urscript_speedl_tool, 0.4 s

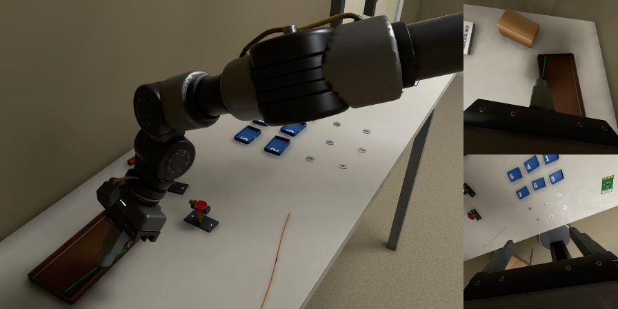R 229 345 914, 0 100 0, 67 0 74, 110. L -206 614 560, -49 81 -32, -64 -9 76, 0. Camera 661, 0 59 81, 100 0 0

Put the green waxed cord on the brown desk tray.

speedl(in_tool([0.000, 0.000, 0.000, 0.00, 0.00, 0.00]), a=5) # right
rq_move(0) # right
speedl(in_tool([0.014, 0.031, 0.017, -0.26, -0.01, 0.34]), a=5) # left
rq_move(255) # left
